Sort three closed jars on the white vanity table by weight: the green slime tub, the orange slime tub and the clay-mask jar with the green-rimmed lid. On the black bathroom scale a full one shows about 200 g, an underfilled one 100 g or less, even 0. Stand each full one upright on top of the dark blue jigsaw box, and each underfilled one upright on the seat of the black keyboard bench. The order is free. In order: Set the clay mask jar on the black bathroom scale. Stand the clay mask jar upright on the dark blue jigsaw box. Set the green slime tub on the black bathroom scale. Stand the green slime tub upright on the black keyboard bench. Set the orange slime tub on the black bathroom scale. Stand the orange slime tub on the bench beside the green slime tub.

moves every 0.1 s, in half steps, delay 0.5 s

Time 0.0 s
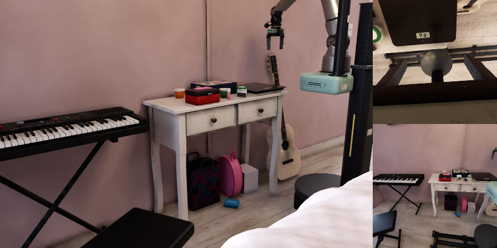C515 R642525803500600500582500557110e686423736

hold
R487510494500502500500
R467526481500504500500
R447540471500508500500
R434550464500516500494
R427556462500524500500
R425558461500530500494
R425558461500534500500
R425558461501536502495
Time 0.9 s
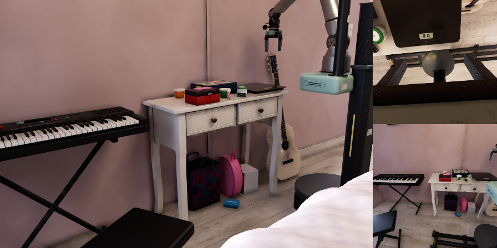C515 R635530799500600500584500554110e683424738

R425558461501538502500
R427556460500538500500
R426556458500538500500
R426558458501536502500
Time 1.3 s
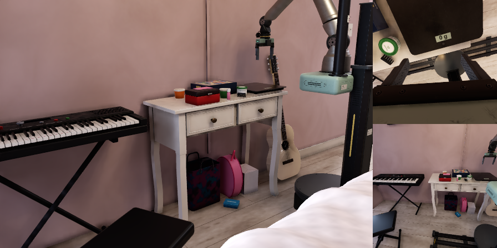C515 R619543790501600500594499534098e671429741

R427554462501530502500
R433550467500524500500
R444544469500516500500
R456534474501510502500
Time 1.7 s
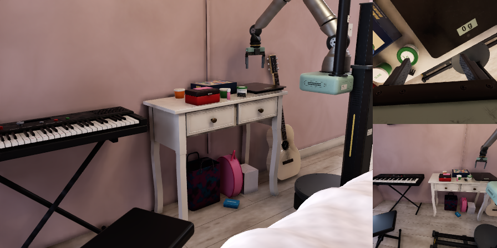C515 R600557780500600500600500501093e656437742

R472520486
R490508495
R497500499500500500500
R500500500
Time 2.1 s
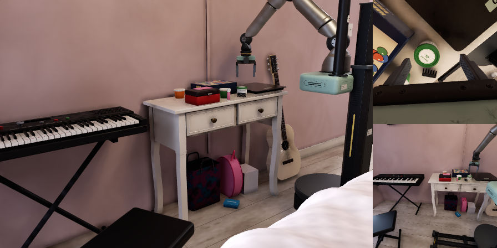C515 R587567773501600500599499486093e643446741

hold
R502516499
R501540497
R501560497
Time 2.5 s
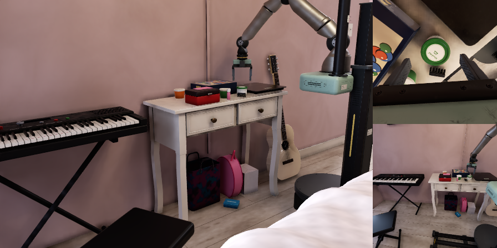C515 R584570771500600500599500484093e640448740

R502568499
R500560500
R500544500
R500526500
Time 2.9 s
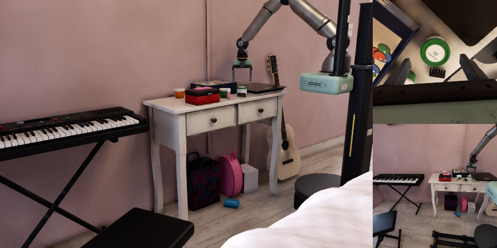C515 R584574771500600500599500484093e638450741

R500510500
hold
R500500500500500500460
R500500500500500500460
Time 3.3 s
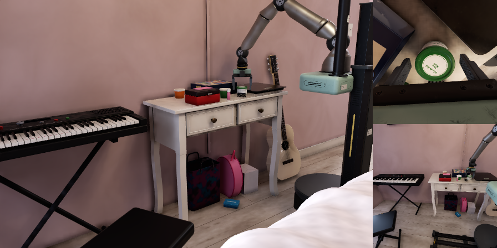C515 R584587771500600500599500484093e633458743

R500500500500500500467
hold
hold
hold
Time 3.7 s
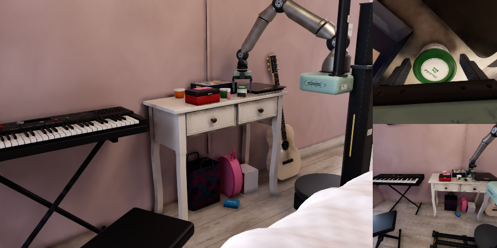C515 R584588771500600500599500484082e633459744

R503474501
R508448504
R524432517500494500500
R543430535500486500500
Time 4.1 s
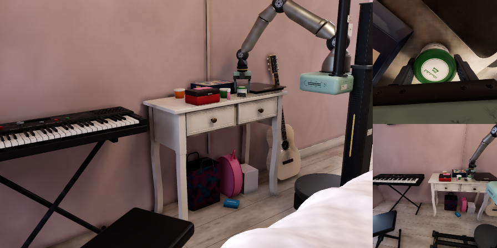C515 R584589771500600500599500484071e633459744

R554440556500474500500
R558456570499464498500
R555472581500454500500
R554482586500446500500
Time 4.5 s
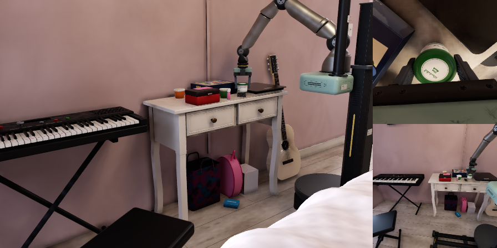C515 R586579773500600500599500486071e638452743

R549492589500444500500
R546504590500446500500
R545520589500454500500
R543532581500462500500
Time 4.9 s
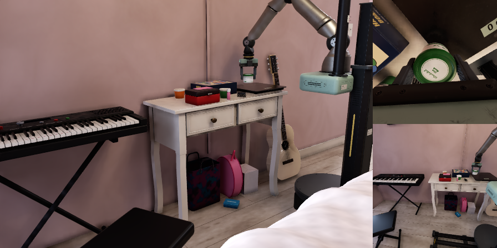C515 R599569788500600500599500513071e650445750

R535544562500476500500
R523548541502488499500e509538541
R510542520502494499500e500530527
R504532507
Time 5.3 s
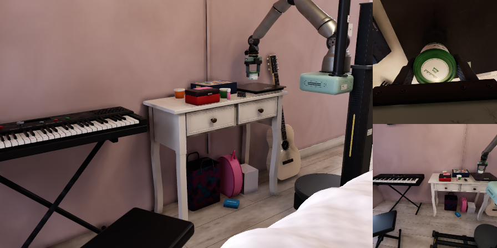C515 R610570808500600500586500551071e659449764

R501518502
R500510500500500500525
hold
hold
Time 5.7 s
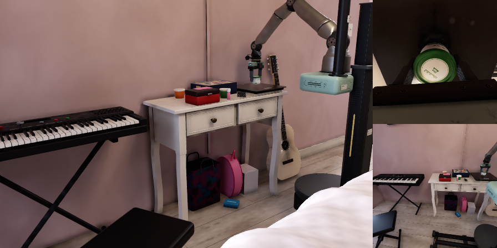C515 R615580818500600500579500561071e661457773

hold
hold
hold
hold
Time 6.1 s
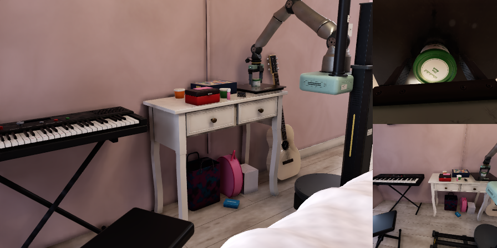C515 R615583818500600500579500562096e660459774

hold
hold
hold
hold
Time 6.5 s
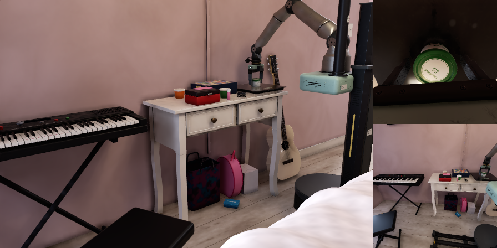C515 R615583818500600500579500562096e660459774

R500500500500500500460
R500500500500500500460
R500500500500500500460
R500500500500500500490
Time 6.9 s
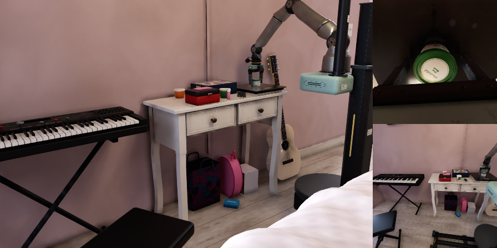C515 R615583818500600500579500561096e660459774

R498490501500500500490
R496466499500500500490
R481444493500496500500
R457434482500490500500
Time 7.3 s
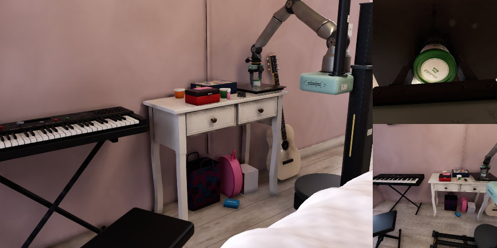C515 R615583818500600500579500561071e660459774

R433438475500486500500
R421446470500484500500
R414456468500484500500
R409464466500484500500
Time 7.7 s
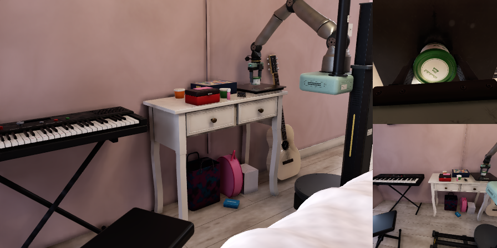C515 R613576817500600500578500562071e661456771

R409472466500484500500
R407476466500484500500
R406482467500484500500
R405488465500484500500
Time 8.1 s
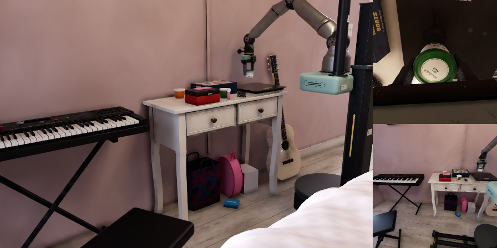C515 R597564811500600500570500571071e656454766

R407500465500486500500
R407512466501488502500
R419526471501488502500
R443540478501492502500
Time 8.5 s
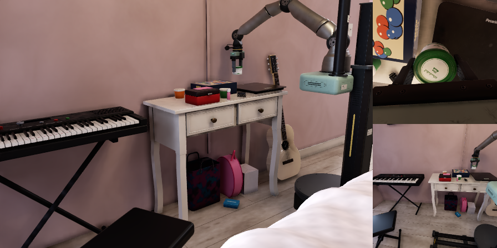C515 R576558804500600500561500579071e645460762

R464546486500494500500
R484538495
R496526499
R501512502
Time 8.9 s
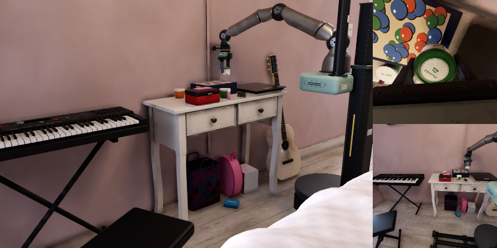C515 R556561796500600500552500585071e633473759

R500506500501500502525
hold
hold
hold
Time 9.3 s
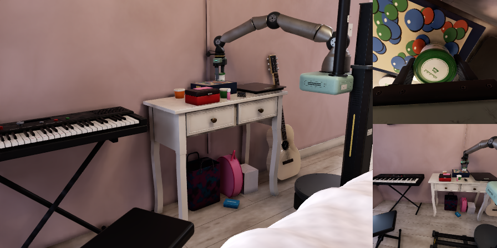C515 R551569794501600500550500587071e628481758

hold
hold
R500470500
R501440496
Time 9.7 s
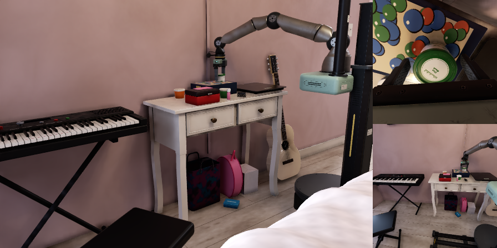C515 R551570794500600500550500587096e628481758

R506426473501500504500
R508434445505500509503
R508458420509500516500
R508492405513500521500
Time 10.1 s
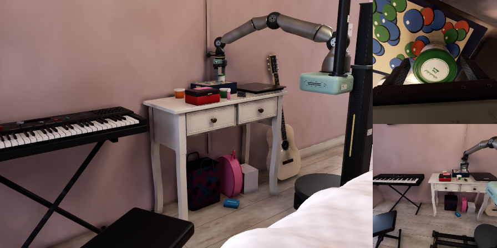C515 R551565794500600500550500587096e629480758

R505522402514500523500e523432447
R503538405513500521500e508456447
R500548414510500520500e494474443
R497550423507498517500
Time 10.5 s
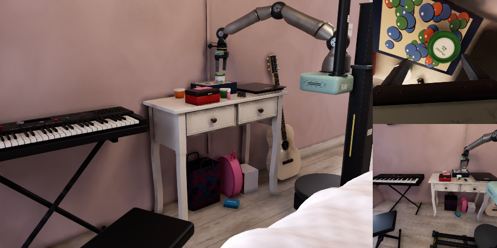C515 R552554783492600504550500587099e635461751

R498544440506496511500
R499534456504496507500
R499518477
hold
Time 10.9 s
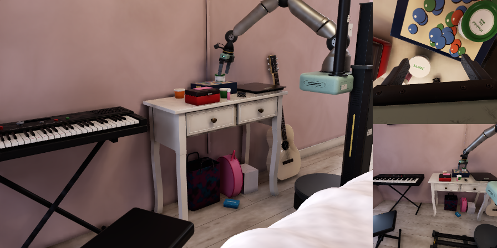C515 R553562762476596514550500586099e637450739

hold
hold
R500526500
R500554500
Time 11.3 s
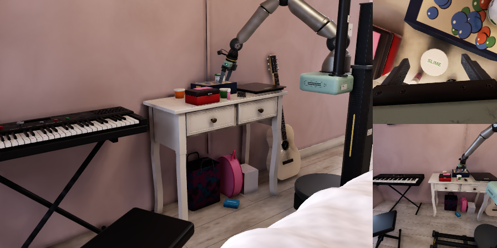C515 R552569752470594517548500588099e633451731

R499568498
R499564498
R500552500
R500538500
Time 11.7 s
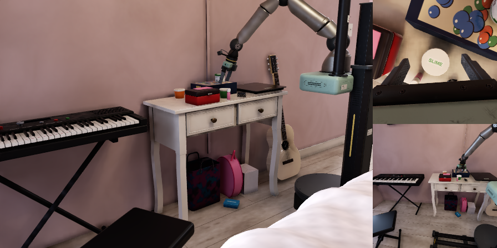C515 R552573752470594517548500588099e632452731

R502520499
hold
hold
R500498500500500500460
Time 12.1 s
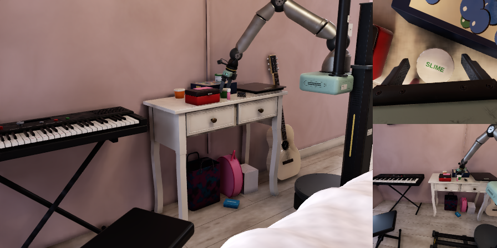C515 R552585752470594516548500588099e626460730

R500500500500500500460
R500500500500500500460
R500500500500500500482
hold
